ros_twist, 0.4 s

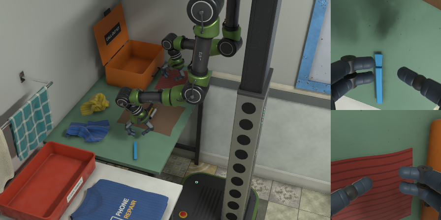R 381 -269 88, 27 0 -96, 96 1 27, 33, tips 0 -26 129, 12 25 131, -12 25 130. L 376 211 54, 8 -1 -100, -94 -32 -7, 29, tips 0 24 129, 12 -23 130, -12 -22 131. Base. Camera -278 1647 1401, 27 -75 -60, -94 -34 1

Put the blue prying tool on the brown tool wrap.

right_twist: {linear: {x: 0.000, y: 0.001, z: 0.000}, angular: {x: 0.00, y: 0.00, z: 0.00}}
right_gripper: {position: 0.034}
right_thumb: {thumb_x: 0.000, thumb_y: 0.000, thumb_z: 0.000}
right_index: {index_x: 0.000, index_y: 0.000, index_z: 0.000}
right_middle: {middle_x: 0.000, middle_y: 0.000, middle_z: 0.000}
left_twist: {linear: {x: -0.019, y: 0.115, z: -0.018}, angular: {x: -0.01, y: 0.08, z: 0.15}}
left_gripper: {position: 0.029}
left_thumb: {thumb_x: 0.000, thumb_y: 0.000, thumb_z: 0.000}
left_index: {index_x: 0.000, index_y: 0.000, index_z: 0.000}
left_middle: {middle_x: 0.000, middle_y: 0.000, middle_z: 0.000}
cmd_vel: {linear: {x: 0.000, y: 0.000}, angular: {z: 0.000}}
